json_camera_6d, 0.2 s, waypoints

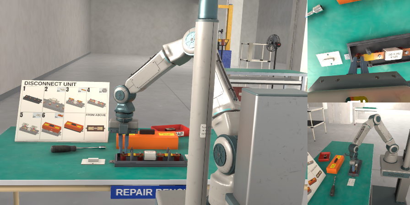R -120 187 1354, -4 98 18, 100 4 3, 9. Base. Camera 1339, 4 -98 -18
{"arm": {"position": [-0.120, 0.187, 1.354], "rotation": [-0.019, -0.180, 0.983, 0.999, 0.037, 0.026], "gripper": 0.009}, "base": [0.000, 0.000, 0.000]}

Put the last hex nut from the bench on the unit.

{"arm": {"position": [-0.120, 0.188, 1.353], "rotation": [0.483, -0.139, 0.865, 0.875, 0.125, -0.468], "gripper": 0.000}, "base": [0.000, 0.000, 0.000]}
